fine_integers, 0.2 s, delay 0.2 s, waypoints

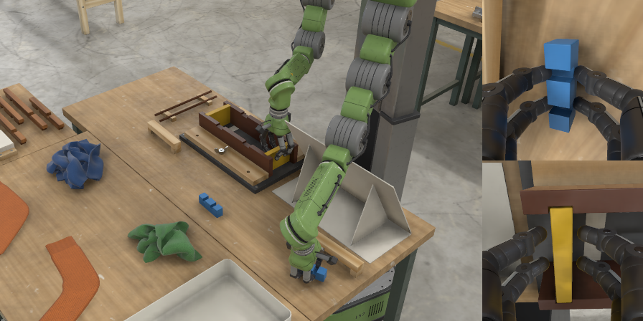R 278 -23 82, 1 -1 -100, 26 -96 1, 29, tips 19 -23 146, 18 23 146, -18 23 147, -18 -23 147. L 426 445 35, -32 -22 -92, 76 52 -39, 20, tips 19 17 146, 18 -19 146, -18 -17 146, -18 19 146. Base. Camera 1103 1400 1273, -35 -72 -60, -90 43 1
27765,-2340,8216,31074,4154,69,2940,1874,-2268,14618,1842,2272,14616,-1842,2298,14668,-1842,-2301,14655,42554,44464,3511,-13492,-25762,5262,2008,1878,1749,14626,1842,-1859,14594,-1842,-1714,14551,-1843,1899,14625,0,0,0

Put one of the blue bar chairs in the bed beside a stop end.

32304,-6745,15216,31323,1667,86,2862,1875,-2278,14616,1842,2288,14611,-1842,2212,14586,-1842,-2284,14672,41753,38191,10511,-16276,-24522,4646,520,1878,902,14328,1842,-765,14245,-1842,-673,14251,-1842,695,14214,25,24,-3
